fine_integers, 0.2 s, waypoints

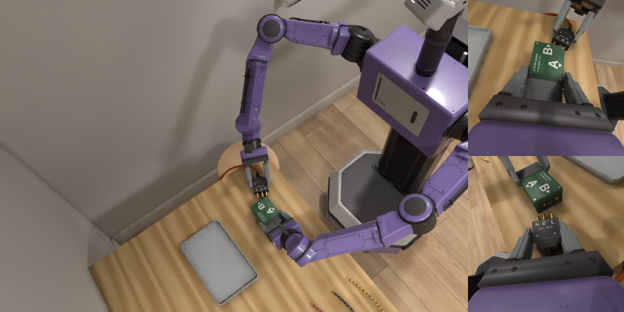R 566 -180 24, 39 72 -57, 88 -48 0, 53. L 627 -30 43, -8 -80 -59, -99 11 -1, 70. Camera 910 414 1447, -21 -45 -87, -79 60 -12
56557,-17964,2435,-20883,-12463,-10883,5316,62705,-3015,4327,15540,-17340,7956,6978

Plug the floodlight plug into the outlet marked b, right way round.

58969,-18361,2124,-19211,-14239,-9891,4344,62685,-2998,4210,15547,-17328,7870,5972
